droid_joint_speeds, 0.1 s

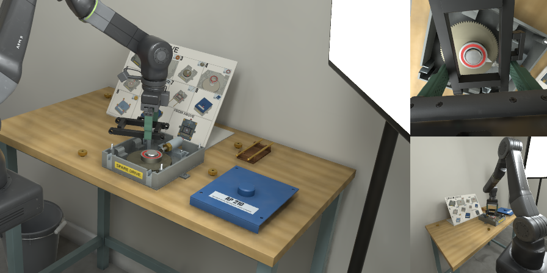R joints 24 32 91 0 57 37, 455 -249 116, 0 0 -100, 88 47 1, 91. Torso joints 467. Base. Camera -645 -1076 716, 79 46 -41, 54 -84 9

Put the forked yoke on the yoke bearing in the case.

[0.25, 0.16, -0.13, 0.04, -0.01, 0.92, 0.27, 0.000, 0.000, 0.000, 0.00]
